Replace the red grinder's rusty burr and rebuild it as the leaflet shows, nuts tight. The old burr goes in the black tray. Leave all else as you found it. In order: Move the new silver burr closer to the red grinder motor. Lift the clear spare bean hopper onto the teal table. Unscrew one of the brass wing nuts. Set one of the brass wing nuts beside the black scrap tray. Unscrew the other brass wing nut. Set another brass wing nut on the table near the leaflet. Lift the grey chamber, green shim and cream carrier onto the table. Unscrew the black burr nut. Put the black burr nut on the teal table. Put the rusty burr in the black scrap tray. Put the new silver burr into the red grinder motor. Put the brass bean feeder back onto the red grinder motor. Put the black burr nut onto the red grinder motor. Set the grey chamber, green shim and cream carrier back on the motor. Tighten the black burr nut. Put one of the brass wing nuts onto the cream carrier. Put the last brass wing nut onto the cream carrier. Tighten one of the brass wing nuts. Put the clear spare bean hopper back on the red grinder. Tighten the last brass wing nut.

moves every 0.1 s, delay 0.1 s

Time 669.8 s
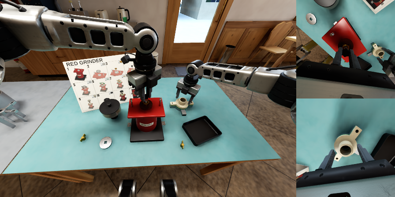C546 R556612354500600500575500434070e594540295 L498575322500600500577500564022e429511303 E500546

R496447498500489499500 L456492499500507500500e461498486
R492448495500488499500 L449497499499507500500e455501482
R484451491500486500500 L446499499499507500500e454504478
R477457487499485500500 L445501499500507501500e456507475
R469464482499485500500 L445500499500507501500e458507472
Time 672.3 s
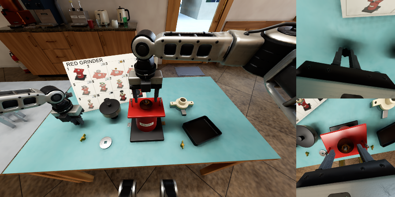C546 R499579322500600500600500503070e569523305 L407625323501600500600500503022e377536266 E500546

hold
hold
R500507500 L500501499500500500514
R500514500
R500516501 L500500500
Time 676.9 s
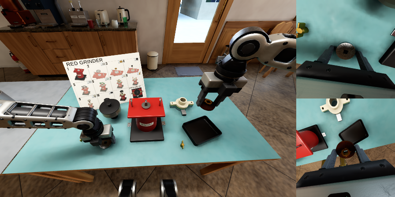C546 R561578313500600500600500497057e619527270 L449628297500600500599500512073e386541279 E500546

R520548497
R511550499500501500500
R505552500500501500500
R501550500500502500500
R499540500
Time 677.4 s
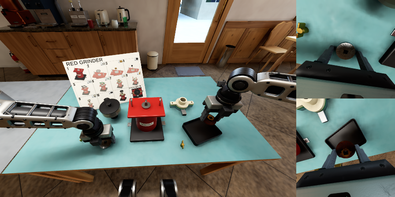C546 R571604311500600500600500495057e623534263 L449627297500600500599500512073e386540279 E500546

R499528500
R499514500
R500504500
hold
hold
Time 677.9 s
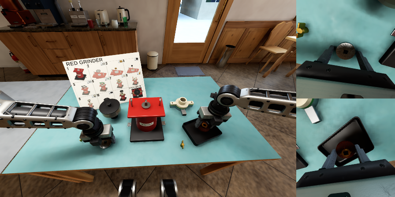C546 R571617311500600500600500494057e621539265 L449627297500600500599500512073e386540279 E500546

R500506500 L500500500500500500460
R500514500 L500500500500500500460
R500518500 L500500500500500500460
R500516500 L500500500500500500490
R500512500 L500500500500500500490
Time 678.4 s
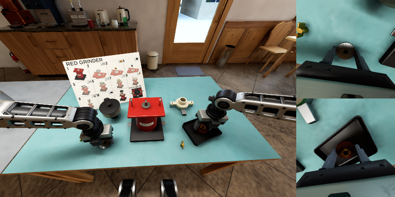C546 R571623311500600500600500493057e621541266 L449627297500600500599500512057e386540279 E500546

R500508499 L500500500500500500490
hold
R500500500
hold
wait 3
R500500500500500500515 L500487500
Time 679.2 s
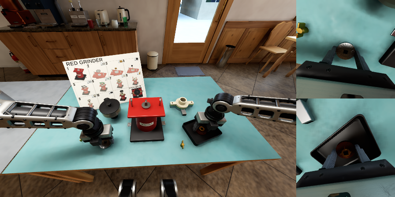C546 R571627311500600500600500493057e620542267 L449627297500600500599500512057e386540279 E500546

R500500500500500500513 L500472500
L500458500
L500449500e493476492
L500445500e495474491
Re499498502 L501445501e495477492
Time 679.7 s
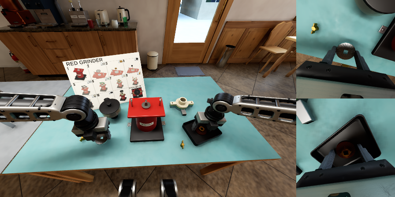C546 R571627311500600500600500494070e620543267 L449611297500600500599500512057e383533276 E500546

L503446501e497479494
L506447503499501500500e502478500
L515450508e510477511
L524455513
L534466518
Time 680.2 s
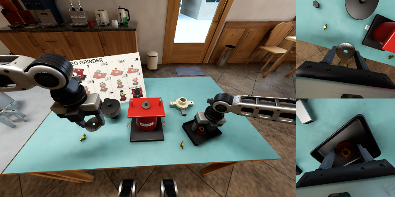C546 R571627311500600500600500493070e620542267 L452582299501600500599499511057e384521275 E500546

L542477522
L546487525500501500500
L548494525e545490533
L548499525e547492529
L548500526
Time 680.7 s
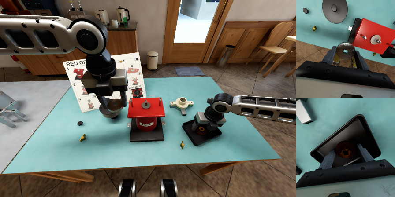C546 R571627311500600500600500493070e620542267 L474570310500600499599500510057e404512293 E500546

L548501526501501499500
L545503524
L530511516
L514518508
L503514503
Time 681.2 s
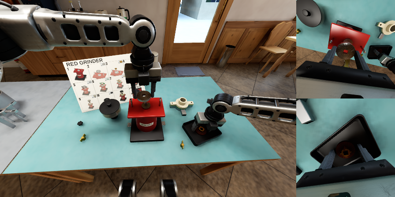C546 R571627311500600500600500493070e620542267 L498573321500600499600500509057e428513304 E500546

L500505501
hold
hold
R500495499 L500502501
R501490499 L500504501
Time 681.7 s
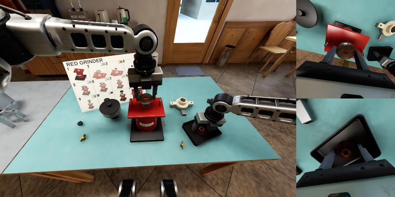C546 R571627311500600500600500494070e620542267 L499576322500600500600500510057e429515304 E500546

R500492499 L500507500
L500510499
R500500500 L500513500
L500514500e502503501
L500513500
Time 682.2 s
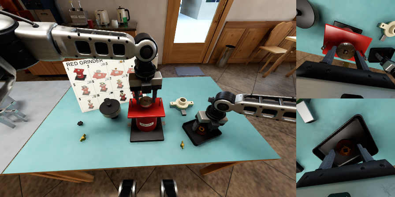C546 R571624311500600500600500494070e621541266 L499582322500600500600500510057e429518305 E500546

L500511500
L500507500
hold
L500500500
hold
R500500500500500500460 L500501500500500500514
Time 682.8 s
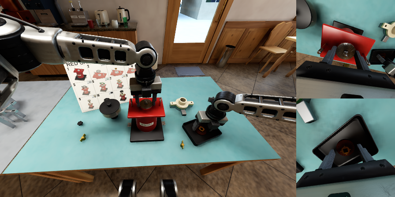C546 R571624311500600500600500493070e621541266 L499586322500600500600500510057e429519305 E500546

R500500500500500500460 L500501500500500500507
R500500500500500500460
R500500500500500500466
hold
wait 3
R500486500 L500486500
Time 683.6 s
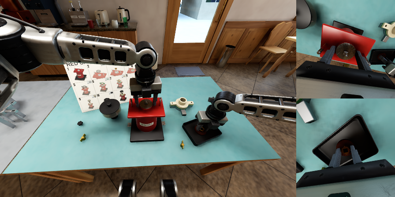C546 R571624311500600500600500493031e621541266 L499586322500600500600500510064e429519305 E500546

R500471500 L498473500
R500457500 L488467500
R500450500500499500500 L475470499
R500446500 L461481499
R499445500500499499500e502482496 L451493500500501500500e457497482
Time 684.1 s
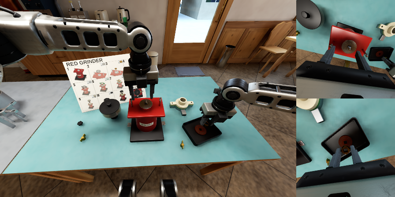C546 R571607311500600500600500494031e623536263 L493574322500600500600500510064e424514303 E500546

R494446501499498499500 L446500500e455500478
R487448502 L445501499
R476454503500499500500 L445500499500501501500
R465462505500498500500 L446500500
R455474507 L446500500
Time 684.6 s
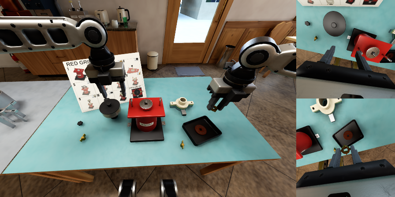C546 R566579312500600500600500496031e621527266 L465572322501600500600499508064e400515291 E500546

R449485508500499500500e469485539 L445501499499501500500e468507468
R447493507500499500500e465487538 L445500499e472506467
R446498507500499501500e462492536 L446500500
R445500508500498501500e458495534 L446503500500501501500
R445500508e455495531 L447507500
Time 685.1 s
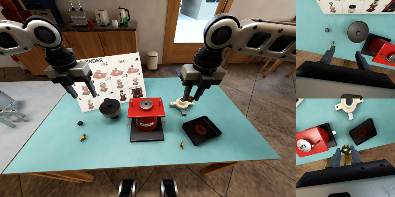C546 R539571316501600500600499499031e604521287 L435572323501600500600499507064e382520273 E500546

R445500508e453496527 L450516499
R446500508500499501500e451497523 L455526499500501500500
R446501508500498501500e450499519 L466538500
R449503507e454500514 L477547500500501501500
R466511505 L488552500
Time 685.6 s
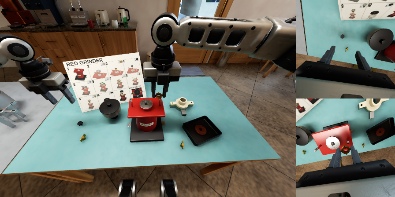C546 R509571321500600499600500502031e578519302 L410583323501600500600499505064e375527260 E500546

R484518503 L495553500
R496514501 L500553500500501500500
L500550500
L500541499
L500529500501500500500
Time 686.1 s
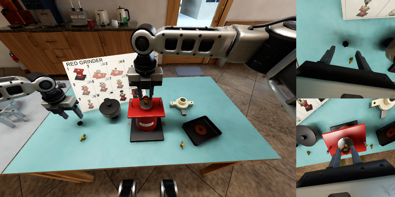C546 R499576322500600500600500502031e569521304 L407612323500600499600500503064e375533262 E500546

L500515500
hold
hold
hold
R500502501500499500500 L500507500500500500471e502498505
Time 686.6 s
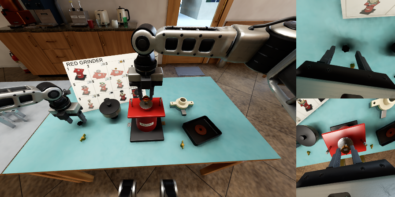C546 R499576322500600500600500502031e569521304 L407620323500600500600500503064e376536264 E500546

R500504501 L501514501e503499507
R500506501500499500500 L501515501e503504506
R500507500 L500513500
R500509500 L500507500
R500510500
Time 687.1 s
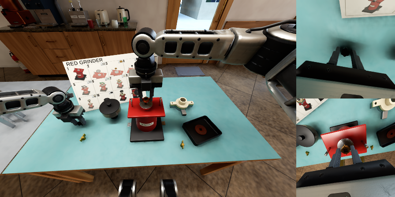C546 R499579323500600500600500504031e569522304 L407626323500600500600500503035e378536267 E500546

R500510500
R500509499
R500506500
hold
hold
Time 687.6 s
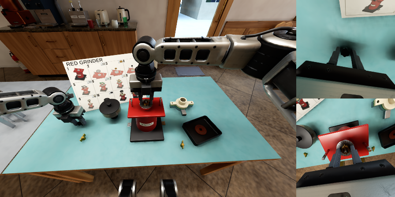C546 R499583323500600500600500503031e569525305 L407626323500600500600500503035e378536267 E500546

L500501500
R500501500500500500514 L500501500500500500465
hold
hold
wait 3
R500487500 L500486500
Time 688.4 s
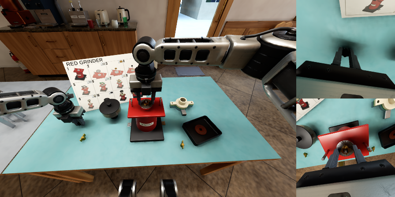C546 R499583323500600500600500503045e569525305 L407626323500600500600500503022e378537267 E500546

R502475501500501500500 L500471500
R513472508501505500500 L500458500500498500500
R526477515500509500500e519486494 L500450500500497500500
R537486521500511500500 L500446500500496500500
R543495524500511500500 L500446500499495500500
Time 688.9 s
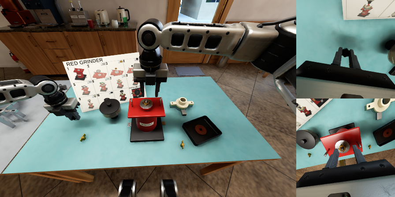C546 R505573326500600500600500496045e573520303 L407610323500600501600500505022e375532262 E500546

R545500526500511499500 L503447500499495500500
R545501527500511499500 L508448500499495500500
R545501527500511500500 L516451500500495500500e504485507
R546501526500512500500 L527456501500494500500
R545505526500513500500e518503491 L539466501499494501500
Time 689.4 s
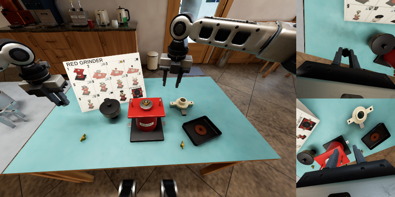C546 R529572339500600500597500476045e588521298 L410581323500600500599499515022e375526260 E500546

R543512525500513500500e514504493 L547478501499494500500
R539522523500514499500 L551488501500495500500
R533532520500515499500 L554495500500496500500
R524541514500515500500 L555499501500496499500
R515547509501514500500 L554501501500495499500e526488531
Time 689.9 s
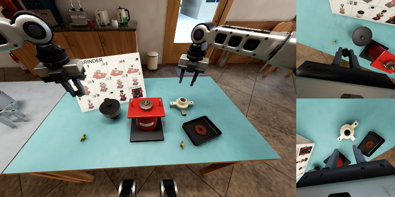C546 R551581352500600499587500451045e595526295 L436570323499600500597501525022e383519274 E500546

R507550504501513500500 L554500501500495499500
R502549501500511500500 L554500501500495500500
R500540500500508500500e495515503 L554501501500496500500
R500527500501506500500 L554500501500496499500
R500513500 L554499500500496499500
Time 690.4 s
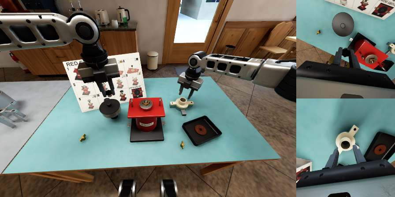C546 R556606354500600499574499433045e594537295 L465570323499600500594501533022e401514291 E500546

L555500500501495499500e544492522
L554501501501495500500e546493519
L550502501500496500500e545497515
L534511500500498499500
L515518500
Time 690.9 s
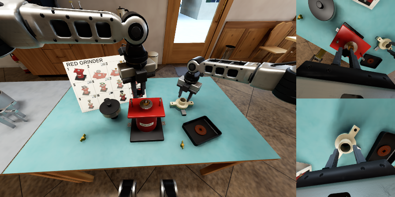C546 R556610354500600500573500431045e594538295 L495570322499600499591501541022e426511302 E500546

L503513501
L501505500500500500500
hold
hold
R500500500500500500540 L499501500
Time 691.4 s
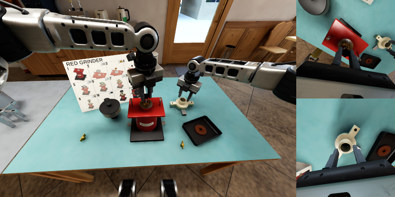C546 R556609354500600500573500431045e594538295 L499575322500600500591500542022e429513304 E500546

R500500500500500500540 L499503500
R500500500500500500537 L499505500
L500505500
L500506500
L500506500500503500500
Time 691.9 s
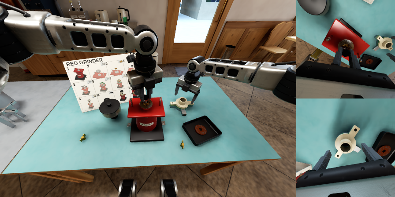C546 R556609354500600500573500431096e594538295 L499577322500600500591500542022e429514304 E500546

L500504500500522500500
L500501500500540500500e499504501
L499501501500530500500
L499501501500511500500
hold
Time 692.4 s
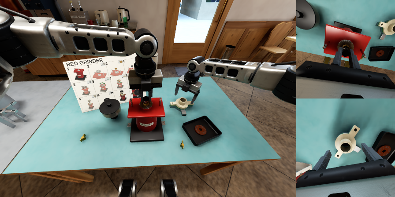C546 R556610354500600500573500431096e594538295 L499579322500600500600500504022e429516305 E500546

hold
L500500500500500500500
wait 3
R500508500 L500500500500500500515
R500517501 L500500501500500500511
R499522500 L500501503
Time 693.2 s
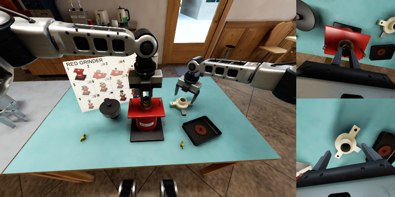C546 R556611354500600500573500431096e594539295 L499579322500600500600500502036e429516305 E500546

R500523500 L499501506
R501523500 L499501514
R500522500 L499501520
R499521500 L499500514
R500517500
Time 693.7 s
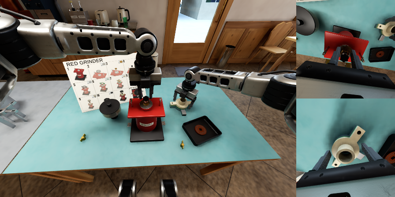C546 R556623354500600500573500431096e591545296 L498579328500600500600500502033e430518305 E500546

R501509500
L500500500
hold
hold
R500500500500500500460 L500500500500500500468
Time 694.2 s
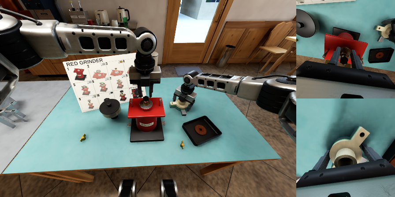C546 R556628354500600500573500431096e590548296 L498579329500600500600500502033e430518305 E500546

R500500500499500500460
R500500500499500500460
R499500500500500500490
R499500500500500500490 L500500498
R500500500500500500490 L500500495
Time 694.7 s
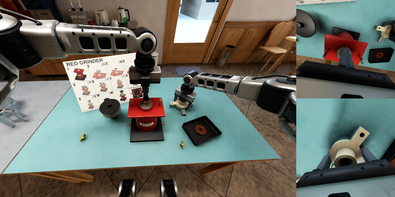C546 R556628354500600500573500431080e590548296 L498579329500600500600500502000e430518305 E500546

L505500494
L513500496
L516500491
L512500485500500500500
L506500478
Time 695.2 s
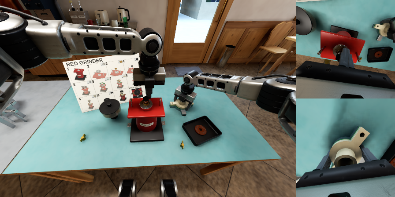C546 R556628354500600500573500431080e590547296 L503579327500600501600500503000e433518305 E500546

R500500499 L499500475
L491499481e491494497
L483499488
L477499496
L476499503
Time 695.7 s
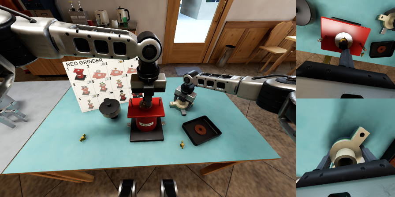C546 R556627354500600500573500431080e590548296 L500579317501600500600499502000e430516305 E500546

L482500508
L488500517
L495500523
L502500523
L507500517
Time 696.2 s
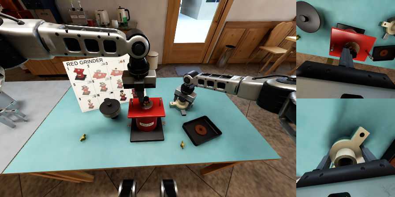C546 R556627354500600500573500431080e590548296 L494579324500600500600500503000e424517304 E500546

L515500511
L521500504
L522500499
L518500492
L512500484e506495500
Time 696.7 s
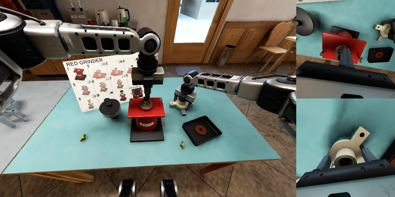C546 R556627354500600500573500431080e590547296 L502579327500600500600500503000e432518305 E500546

L505500478
L498500475
L492500481
L484500489
L478499496
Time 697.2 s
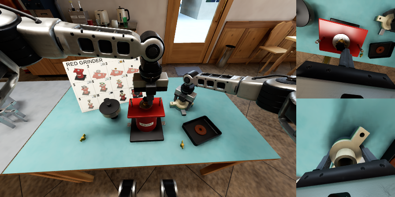C546 R556628354500600500573500431080e590548296 L502579318501600500600499502000e432516305 E500546

L477499502
L481500509
L488500517
L494500522
L501500523
